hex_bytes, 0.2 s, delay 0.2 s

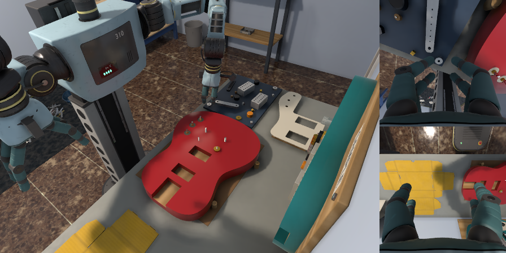R -305 363 298, 0 100 0, 60 0 80, 112, tips 19 -66 131, 19 66 131, -19 66 131, -19 -66 131. L 37 623 786, -9 100 2, -22 0 -97, 30, tips 19 23 131, 19 -23 131, -19 -23 131, -19 23 131. Base. Camera 684, -5 71 71, 100 7 0

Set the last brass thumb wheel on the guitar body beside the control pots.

8008008008008008000008008008008008008008008008008008008009B176C7FA86F806D1ABB3800800800800800800800800800800800800800800800
